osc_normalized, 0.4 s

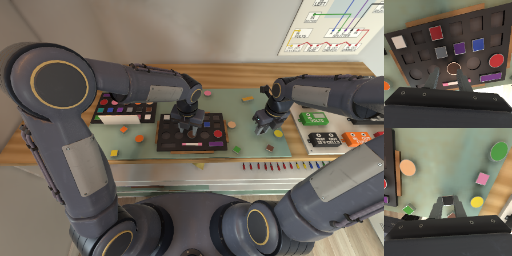R 397 -285 50, 1 0 -100, 31 -95 0, 25. L 400 8 50, 0 1 -100, -29 -96 0, 41. Base. Head -1 56. Camera 43 -3 611, 55 -1 -83, -1 -100 0

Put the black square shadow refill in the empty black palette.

[0.080, 0.551, 0.074, -0.003, 0.001, -0.125, 0.67, 0.057, 0.511, 0.044, -0.012, 0.000, -0.159, 0.41, 0.000, 0.000, 0.000, 0.000, 0.000]
